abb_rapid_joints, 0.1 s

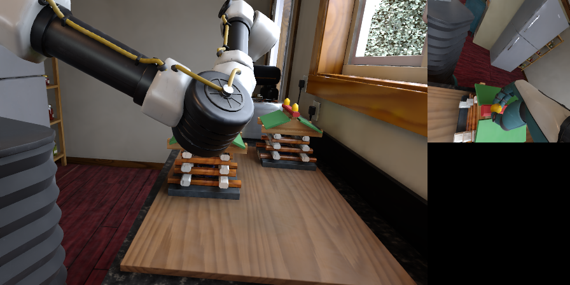R joints 27 58 108 101 -102 -50, 408 -344 235, 3 2 -100, 14 99 2, 14, tips 15 33 124, 24 63 126, 6 62 125, -9 40 59, -21 40 54. Torso joints 460. Base. Camera -252 -615 366, 89 35 -28, 38 -92 6
MoveAbsJ [26.9,57.6,108.1,100.8,-102.2,-49.5], vmax, fine, tool0;
g_MoveTo 13.9;
Set_thumb [15.2,33.2,124.4];
Set_index [24.1,62.5,125.6];
Set_middle [5.9,61.7,125.2];
Set_ring [-9.4,39.9,59.0];
Set_little [-21.3,40.2,53.9];
Set_torso [460.2];
Set_base [0.0,0.0,0.0];

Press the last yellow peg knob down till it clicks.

MoveAbsJ [26.7,57.9,108.2,101.0,-102.0,-49.5], vmax, fine, tool0;
g_MoveTo 0.0;
Set_thumb [16.2,44.1,121.3];
Set_index [23.1,55.5,123.6];
Set_middle [5.9,56.8,123.1];
Set_ring [-9.9,41.0,57.1];
Set_little [-21.3,41.5,51.6];
